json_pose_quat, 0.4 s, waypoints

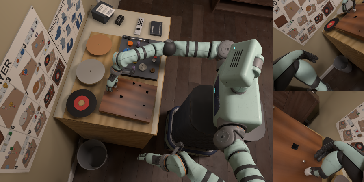R 683 -1 85, -1 -2 -100, 49 87 -2, 23, tips 10 21 104, 20 57 106, 6 57 106. L 427 359 192, 0 0 -100, -100 0 0, 81, tips 13 10 103, 18 -89 104, 3 -90 105. Base. Camera 521 422 1095, 2 -39 -92, -99 -16 4
{"right": {"position": [0.683, -0.001, 0.085], "rotation": [0.001, -0.254, -0.967, 0.009], "gripper": 0.023, "thumb": [0.010, 0.021, 0.104], "index": [0.020, 0.057, 0.106], "middle": [0.006, 0.057, 0.106]}, "left": {"position": [0.427, 0.359, 0.192], "rotation": [0.002, -0.707, 0.707, 0.001], "gripper": 0.081, "thumb": [0.013, 0.010, 0.103], "index": [0.018, -0.089, 0.104], "middle": [0.003, -0.090, 0.105]}, "base": [0.000, 0.000, 0.000]}

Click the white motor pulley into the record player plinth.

{"right": {"position": [0.684, -0.006, 0.067], "rotation": [0.002, -0.254, -0.967, 0.003], "gripper": 0.022, "thumb": [0.015, 0.022, 0.105], "index": [0.020, 0.056, 0.106]}, "left": {"position": [0.430, 0.359, 0.192], "rotation": [0.001, -0.707, 0.707, 0.002]}}
